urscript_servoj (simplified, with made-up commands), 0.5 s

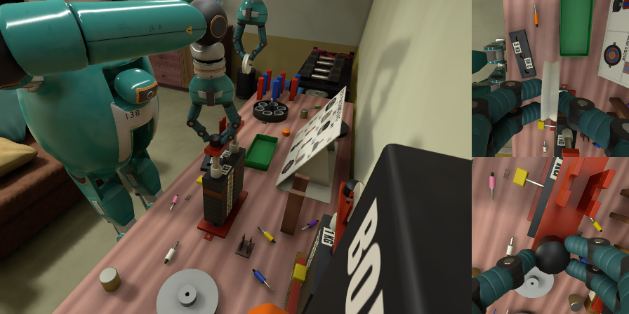R joints 106 59 -79 100 108 -85 40, 459 -123 316, 2 8 -100, 92 39 5, 23, tips 0 -20 145, 12 20 146, -12 20 146. L joints 139 71 -110 102 -52 87 48, 413 214 412, -3 0 -100, 100 -1 -3, 9, tips 0 13 145, 12 -13 146, -12 -13 146. Torso joints 480. Base. Camera 675 -569 623, -28 75 -60, 93 37 4
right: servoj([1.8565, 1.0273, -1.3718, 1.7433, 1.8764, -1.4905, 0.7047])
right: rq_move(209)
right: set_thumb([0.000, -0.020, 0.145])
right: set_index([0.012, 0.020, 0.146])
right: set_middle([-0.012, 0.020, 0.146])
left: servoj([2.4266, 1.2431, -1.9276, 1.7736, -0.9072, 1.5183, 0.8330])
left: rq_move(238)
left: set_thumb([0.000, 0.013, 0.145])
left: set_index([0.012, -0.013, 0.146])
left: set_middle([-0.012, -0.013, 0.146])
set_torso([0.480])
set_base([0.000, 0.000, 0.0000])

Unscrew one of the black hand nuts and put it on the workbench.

right: servoj([1.7738, 1.0147, -1.2592, 1.7233, 1.8476, -1.5490, -0.4695])
right: rq_move(238)
right: set_thumb([0.000, -0.005, 0.139])
right: set_index([0.012, 0.008, 0.142])
right: set_middle([-0.012, 0.008, 0.142])
left: servoj([2.4265, 1.2431, -1.9276, 1.7721, -0.9071, 1.5188, 0.8316])
left: rq_move(255)
left: set_thumb([0.000, -0.003, 0.138])
left: set_index([0.012, -0.001, 0.142])
left: set_middle([-0.012, 0.000, 0.140])
set_base([0.000, 0.000, -0.0001])
